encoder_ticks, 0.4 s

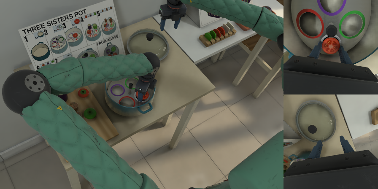R joints 106 25 -96 79 -77 93 -127, 894 -56 962, 0 0 -100, 2 -100 0, 58. L joints -52 142 51 123 109 -64 120, 633 136 844, 0 0 -100, 77 -64 0, 54. Torso joints 460. Base. Camera -20 449 1917, 50 -24 -83, -28 -95 10
3249,2332,957,2947,1174,3108,601,58,1459,3668,2624,3444,3288,1323,3417,54,460,0,0,2048

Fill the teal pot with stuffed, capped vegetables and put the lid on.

3249,2331,957,2946,1175,3109,600,58,1457,3668,2622,3444,3285,1326,3418,52,459,0,0,2048
